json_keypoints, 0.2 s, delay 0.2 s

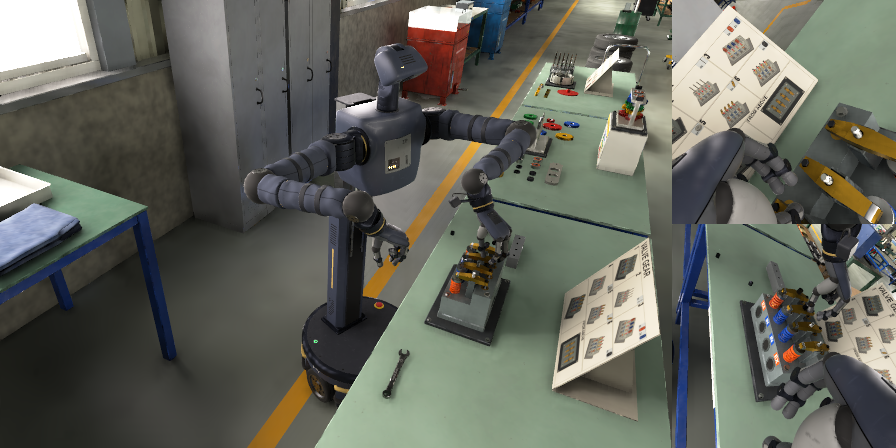R 451 -365 1088, 0 0 -100, 24 97 0, 24, tips 15 27 124, 23 66 126, 7 66 126, -10 40 66, -21 39 59. L 555 -52 1027, 0 0 -100, -100 2 0, 17, tips 18 -35 122, 24 -66 126, 6 -67 125, -10 -40 66, -21 -39 59. Base. Camera 1140 -1125 1823, -65 55 -53, 63 77 3
{"right": {"points": [451.3, -365.4, 1207.7, 445.5, -386.6, 1087.7, 456.1, -344.3, 1087.6], "thumb": [15.2, 27.5, 124.1], "index": [23.3, 66.2, 125.5], "middle": [6.7, 65.9, 125.6], "ring": [-10.2, 40.0, 66.0], "little": [-21.4, 38.8, 59.4]}, "left": {"points": [554.9, -52.2, 1147.3, 536.5, -51.5, 1027.3, 573.3, -52.2, 1027.3], "thumb": [17.7, -34.7, 122.3], "index": [23.8, -66.3, 125.6], "middle": [6.0, -66.6, 125.4], "ring": [-10.1, -40.1, 65.9], "little": [-21.2, -39.2, 59.3]}, "base": [0.0, 0.0, 0.000]}

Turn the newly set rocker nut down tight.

{"right": {"points": [450.7, -364.7, 1208.1, 445.0, -385.8, 1088.1, 455.5, -343.8, 1088.1], "thumb": [15.1, 27.8, 124.3], "index": [23.3, 66.3, 125.6], "middle": [6.6, 65.6, 125.4], "ring": [-10.3, 40.0, 66.1], "little": [-21.4, 39.4, 59.0]}, "left": {"points": [541.7, -43.5, 1146.3, 517.6, -42.6, 1026.3, 565.4, -43.5, 1026.3], "thumb": [16.5, -23.5, 125.6], "index": [23.9, -67.0, 125.6], "middle": [6.0, -67.4, 125.5], "ring": [-10.2, -40.3, 65.4], "little": [-20.9, -39.3, 59.4]}, "base": [-0.1, 0.0, 0.000]}
